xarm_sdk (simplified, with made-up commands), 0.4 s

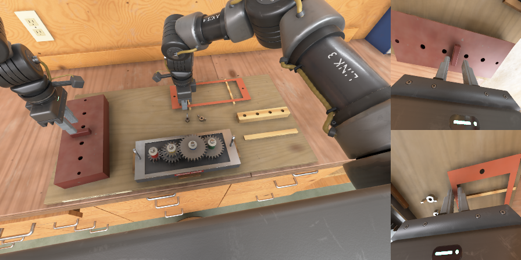R 584 -43 36, 0 0 -100, 100 0 0, 11. L 480 307 126, 0 1 -100, -99 -11 0, 31. Base. Head -9 57. Camera 120 -11 563, 54 -9 -84, -16 -99 0
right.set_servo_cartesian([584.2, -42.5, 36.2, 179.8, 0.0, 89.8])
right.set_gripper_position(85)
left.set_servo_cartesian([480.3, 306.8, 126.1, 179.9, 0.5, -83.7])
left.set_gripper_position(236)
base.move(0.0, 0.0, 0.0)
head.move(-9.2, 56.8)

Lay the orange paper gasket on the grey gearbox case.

right.set_servo_cartesian([558.8, -29.5, 78.5, 179.8, 0.0, 89.8])
right.set_gripper_position(2)
left.set_servo_cartesian([480.3, 306.9, 126.0, 179.9, 0.5, -83.7])
